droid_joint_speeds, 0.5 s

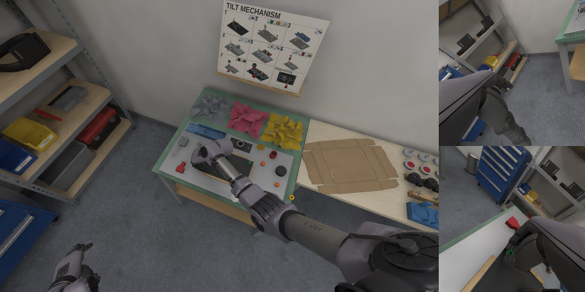R joints 25 -1 58 28 -59 -54, 575 -184 802, -1 -1 -100, 70 71 -1, 10, tips 15 35 124, 22 59 125, 5 60 125, -12 43 56, -28 40 51. L joints -5 14 106 11 -63 4, 456 339 888, 0 0 -100, -100 0 0, 96, tips 15 12 123, 26 -105 124, 5 -106 125, -16 -106 122, -40 -102 103. Torso joints 571. Base. Head -36 60. Camera 214 -39 1668, 41 -29 -87, -58 -81 0

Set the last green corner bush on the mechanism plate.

[-0.01, 0.01, -0.02, 0.02, 0.02, -0.02, 1.00, 0.000, 0.000, 0.000, 0.000, 0.000, 0.000, 0.000, 0.000, 0.000, 0.000, 0.000, 0.000, 0.000, 0.000, 0.000, 0.00, 0.00, 0.00, 0.00, 0.00, 0.00, 0.00, 0.000, 0.000, 0.000, 0.000, 0.000, 0.000, 0.000, 0.000, 0.000, 0.000, 0.000, 0.000, 0.000, 0.000, 0.000, 0.000, 0.000, 0.000, 0.000, 0.00, 0.00]
